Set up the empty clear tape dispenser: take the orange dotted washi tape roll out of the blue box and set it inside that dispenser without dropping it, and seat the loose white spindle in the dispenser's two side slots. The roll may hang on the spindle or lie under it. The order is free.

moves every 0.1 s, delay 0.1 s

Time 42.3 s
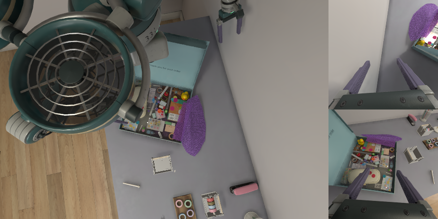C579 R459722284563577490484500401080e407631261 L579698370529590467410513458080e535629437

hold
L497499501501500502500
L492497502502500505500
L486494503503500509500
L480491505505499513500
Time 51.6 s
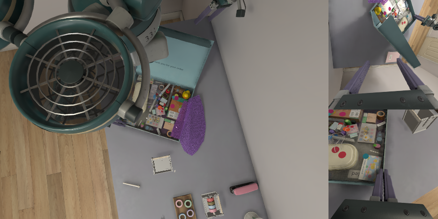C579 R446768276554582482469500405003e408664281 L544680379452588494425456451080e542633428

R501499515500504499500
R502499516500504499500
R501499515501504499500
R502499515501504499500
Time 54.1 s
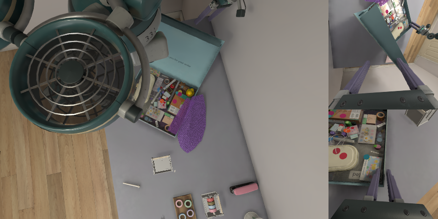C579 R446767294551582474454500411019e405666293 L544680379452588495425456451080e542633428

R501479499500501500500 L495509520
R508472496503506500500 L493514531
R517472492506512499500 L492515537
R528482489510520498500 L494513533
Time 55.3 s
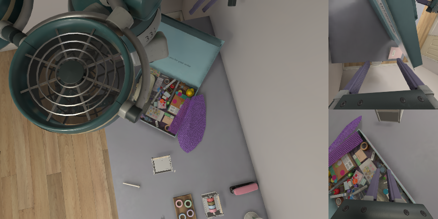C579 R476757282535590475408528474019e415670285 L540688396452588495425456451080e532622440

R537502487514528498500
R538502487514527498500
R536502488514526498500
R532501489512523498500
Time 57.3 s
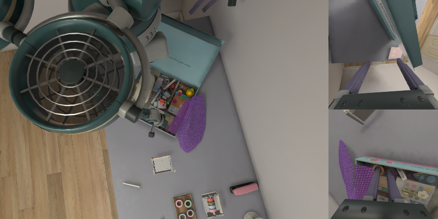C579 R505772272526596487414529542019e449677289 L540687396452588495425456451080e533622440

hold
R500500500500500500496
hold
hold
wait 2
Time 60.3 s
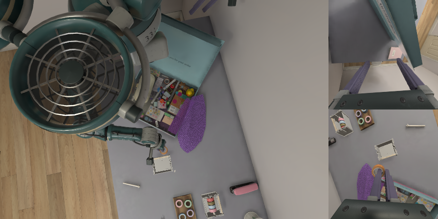C579 R499725236515596475404520518009e436659263 L540687396452588494425456451080e532622440

R499470456494493505500
R500473462495494504500
R500481472496496503500
R500487481497497502500
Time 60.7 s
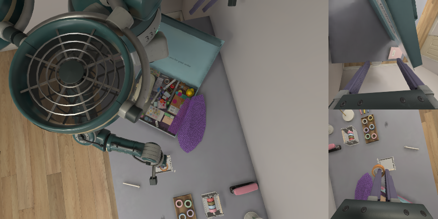C579 R499714220512595470401514507009e441653258 L540687396452588494425456451080e532622440

R500494491
hold
hold
hold
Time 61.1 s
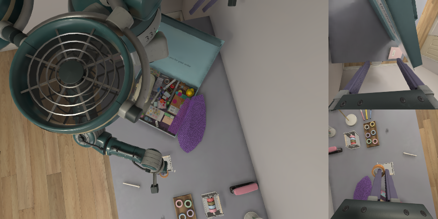C579 R499711216511594468401513505009e441653258 L540687396452588495425456451080e533622440

R500502500 L500501500
R500506500e501508501 L500506500e500506500
R500512500e501514501 L500512500e500512500
R500518500e501520501 L500518500e500519500
R500523500e501522501 L500523500e500522500
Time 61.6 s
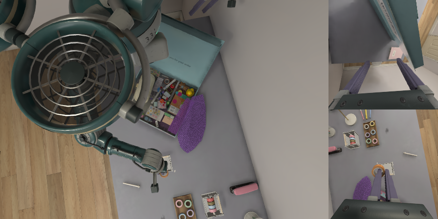C579 R499715216511594468401513505009e441657258 L540691396452588495425456451080e533626439

R500528500e501524501 L500528500e501524499
R500526500e501523500 L500526500e500523500
R500523500e500522500 L500523500e500523500
R500521500e500522500 L500521500e500522500
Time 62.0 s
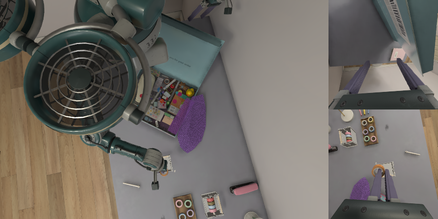C579 R499725216511594468401513505009e442666258 L540701396452588495425456451080e533635439

R500523500e500522500 L500523500e500522500
R500522500e500522500 L500522500e500522500
R500522500e500522500 L500522500e500522500
R500521500e500522500 L500522500e500522500
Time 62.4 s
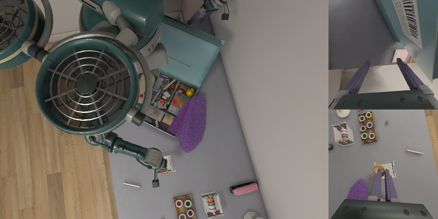C579 R499734216511594468401513505009e442675258 L540710396452588495425456451080e533644439

R500521500e500522500 L500521500e500522500
R500522500e500522500 L500522500e500522500
R500522500e500522500 L500522500e500522500
R500523500e500522500 L500523500e500523500
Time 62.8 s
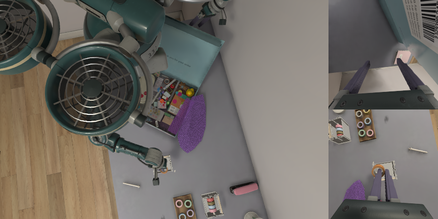C579 R499742216511594468401513505009e442684258 L540718396452588495425456451080e533653439

R500522500e500522500 L500522500e500523500
R500522500e500522500 L500522500e500522500
R500520500e500521500 L500520500e500521500
R500516500e500520499 L500516500e499520501
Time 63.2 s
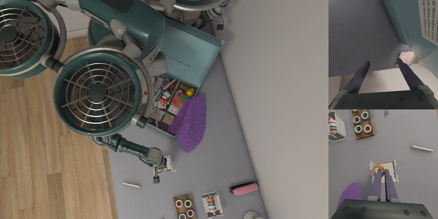C579 R499751216511594468401513505009e441693258 L540727396452588495425456451080e533662439

R500510500e499515498 L500510500e499515501
Le500507500
hold
hold
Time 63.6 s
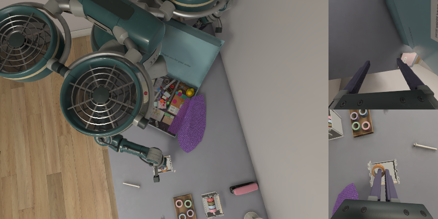C579 R499754216511594468401513505009e441696258 L540731396452588495425456451080e532665440

hold
hold
R505508502
R509516503
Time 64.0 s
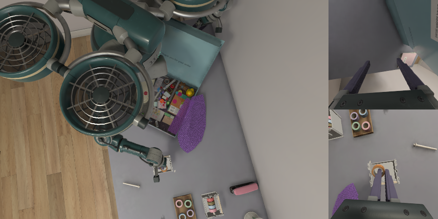C579 R499755216511594468401513505009e442697258 L540731396452588495425456451080e532665440

R508527503
R503533501499500501500
R499535500
R500531500
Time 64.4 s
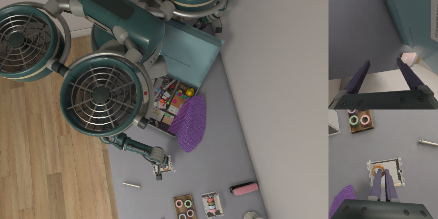C579 R501766217510594467401512505008e446701261 L540731396452588495425456451080e532665440

R500522500
R500515500
R500511500
R500509500
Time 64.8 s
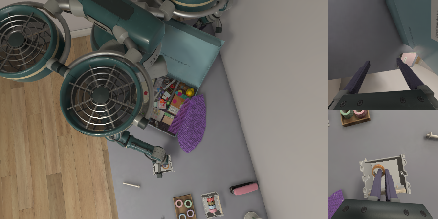C579 R501774217510594467401512505008e449703263 L540731396452588495425456451080e532665440

R500505500
R500502500500500499510
hold
hold
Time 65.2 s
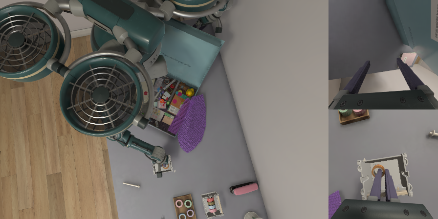C579 R501776217511594467401513505009e449703263 L540731396452588494425456451080e532665440

hold
hold
hold
hold
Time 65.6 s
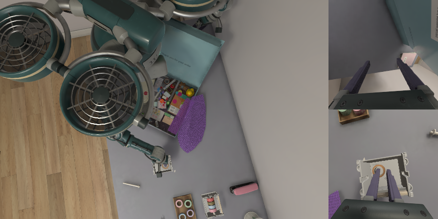C579 R501776217511594467401513505019e449703264 L540731396452588495425456451080e532665440

hold
R500489500
R500476499
R499459499500502500500
R499450498501505499525
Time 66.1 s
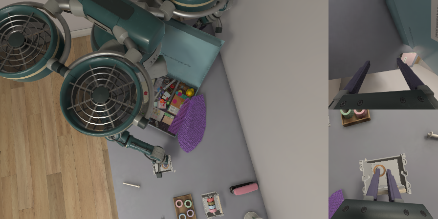C579 R501770217511594467401513505019e446701261 L540731396452588494425456451080e532665440

R495457496502518493500
R491472494503532487500
R487488493504541483500
R487496493505542483500
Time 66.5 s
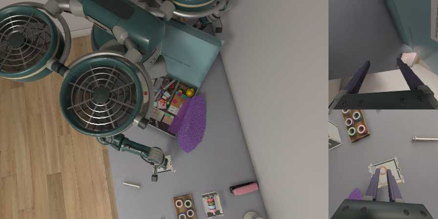C579 R499755215512593466409524534029e440698259 L540731396452588494425456451080e532665440

R487501492505542483500
R487503492504542483500
R487504492504542483500
R487504492504542483500
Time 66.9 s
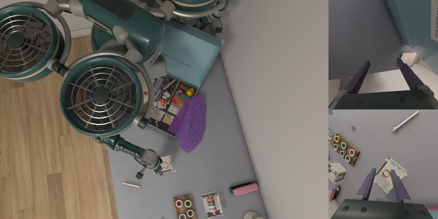C579 R494755212515592464450538578044e436701261 L540731396452588494425456451080e532665440

R487504492505542483500
R487505493505542482500e496513512
R487504493506541481500
R487504493506541481500
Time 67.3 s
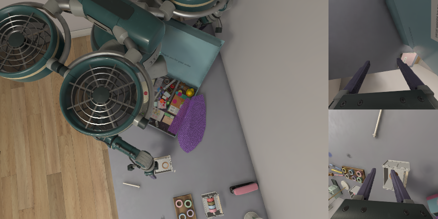C579 R489757209516591462510537593044e434705265 L540731396452588494425456451080e532665440

R487504492506541481500
R488504492506541481500
R487504492506541481500
R487504492506541480500
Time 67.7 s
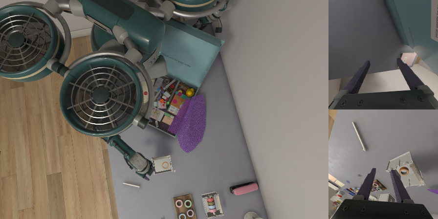C579 R484758206519590461566518573044e434709270 L540731396452588495425456451080e532665440

R487504493506540481500
R487504493507540480500
R488504493508540480500
R488504492509540479500
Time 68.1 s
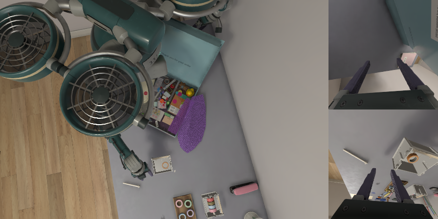C579 R478760203521589458596490528044e436713274 L540731396452588495425456451080e532665440

R488503492509540479500
R488504493509539479500
R487504493509539479500
R487504493509539479500
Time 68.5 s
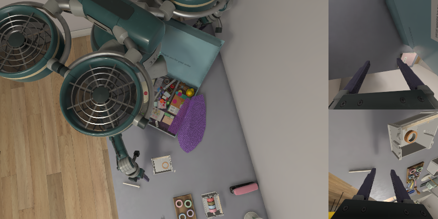C579 R474761200524588458589463472044e440715277 L540731396452588495425456451080e532665440

R488503492508539480500
R488504492509539479500
R488504492510539479500
R487503492510539479500
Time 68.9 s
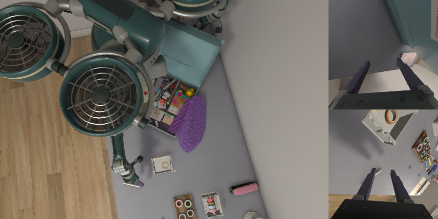C579 R469763197526586456548449429044e445716278 L540731396452588495425456451080e532665440

R487503492511538478500
R487504493512538478500
R488504493512538478500
R488503492512538478500
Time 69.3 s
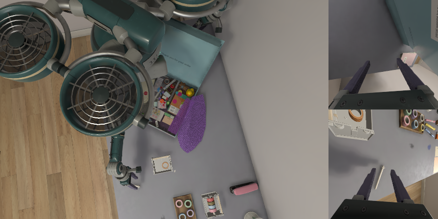C579 R463764194528585455490456411044e449714276 L540731396452588494425456451080e532665440

R488504493512537477500
R487503492511536478500
R489503493510533481500
R491502494509528484500
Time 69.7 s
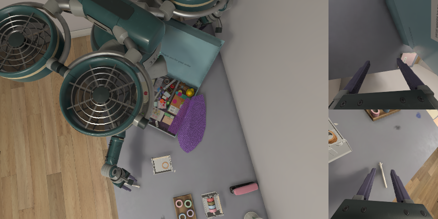C579 R459766191532583454437482425044e451711272 L540731396452588494425456451080e532665440

R493502496507521488500
R495501497505514492500
R498501499502507496500
hold
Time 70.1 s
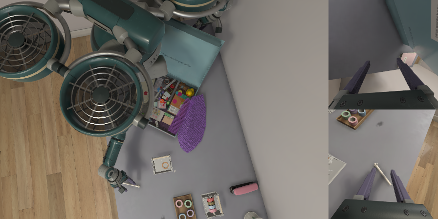C579 R456766189532582453418500443044e451710271 L540731396452588494425456451080e532665440

R500500500
hold
hold
R500509500
R500517501
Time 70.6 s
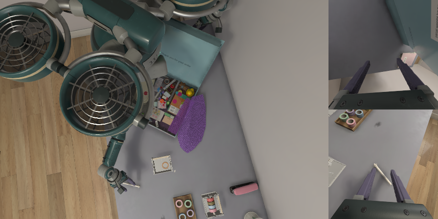C579 R456767189532582452417500444044e451710271 L540731396452588495425456451080e532665440

R500522501
R499520500500501500500
R500518499
R500515499
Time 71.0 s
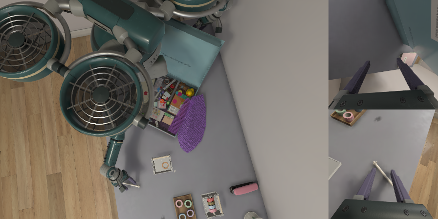C579 R456775189532582453417500444044e448709269 L540731396452588494425456451080e532665440

R500510499
R500504500
hold
hold
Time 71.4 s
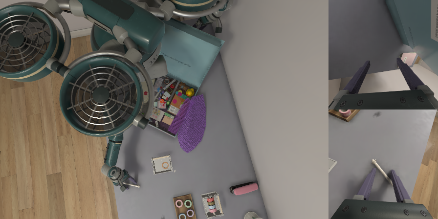C579 R456778189532582452417500444043e447708269 L540731396452588494425456451080e532665440

hold
R500501500500500500491
hold
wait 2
R501501501500500500491
